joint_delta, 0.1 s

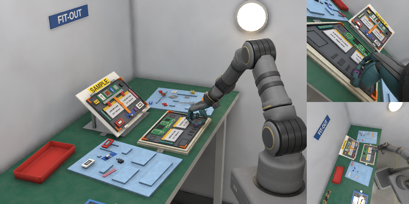R joints 84 37 -2 97 58 38 -95, 193 -469 24, 4 5 -100, 83 -56 0, 5, tips 15 26 91, 16 48 92, 6 38 53. Torso joints 494. Base. Camera 559 901 764, -13 -90 -41, -99 15 -3

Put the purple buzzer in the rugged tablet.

R499503498495497506507495t500506498i501494497m500500501 B500500500
